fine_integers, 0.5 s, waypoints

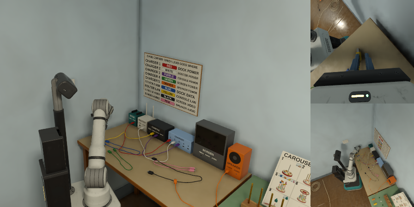R 216 517 28, -49 -13 -86, 26 92 -28, 16. Base. Camera -265 -1194 970, 46 81 -36, 87 -49 3
21626,51704,2789,-4537,-26034,2941,1642,0,0,0

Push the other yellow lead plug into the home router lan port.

20979,49600,2673,-4526,-26044,2918,1645,-3,0,-3
